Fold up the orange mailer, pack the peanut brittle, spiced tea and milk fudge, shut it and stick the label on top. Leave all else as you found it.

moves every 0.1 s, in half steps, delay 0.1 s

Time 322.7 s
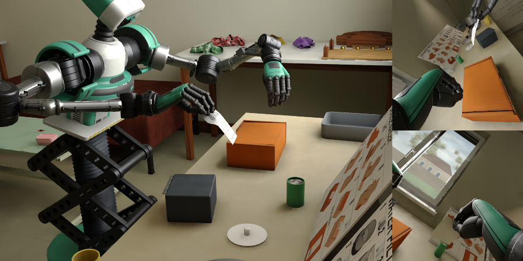C520 R506593538582554483553416489000t515544623i521553625m503554624r488547619l472552610e384571505 L556608594500598479498521598000t515457624i521446625m504450625r487449622l472447609e505597684

R538500561500504498500
R544504553500504498500
R558502558500504498500
R570504568500504498500
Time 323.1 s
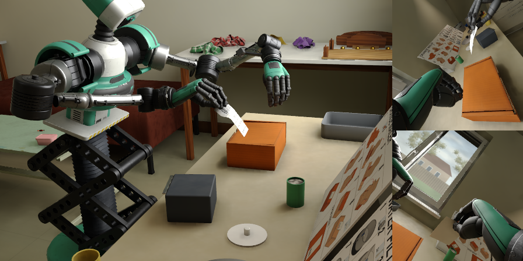C520 R515594551582553481552415488000t515544623i521553625m503554624r488547619l472552610e406569506 L556608594500598479498521598000t515456624i521446625m504450625r487449622l472447609e505597684

R576504572498506498500e629496540
R576506572498506498500e622500550
R574502570500506498500e606514553
R564504560e582530549
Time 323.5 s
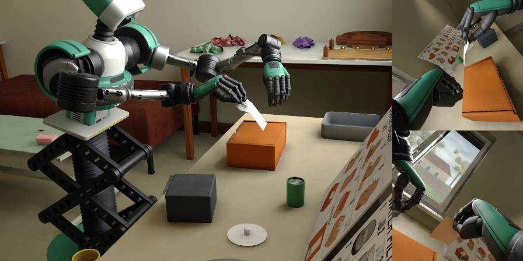C520 R531595566582552477550415487000t515544623i521553625m503554624r488547619l472552610e431570515 L556608594500598479498521598000t515456624i521446625m504450625r487449622l472447609e505597684

R547504544500504498500e555530538
R527500525e531518525
R510500510
hold
